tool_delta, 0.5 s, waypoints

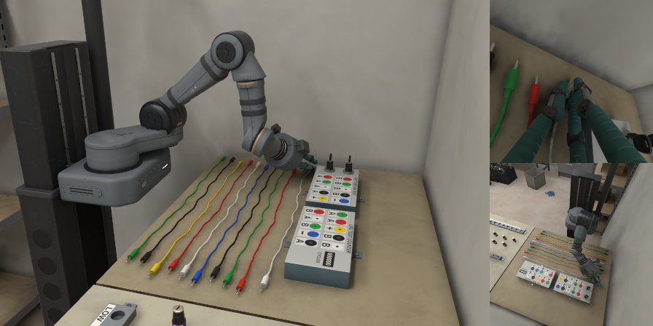R 215 500 1266, 61 49 62, 34 -87 36, 14. Base. Camera 1340, 0 36 93, 100 -1 0

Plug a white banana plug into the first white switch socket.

R514497495500500500515 B500500500
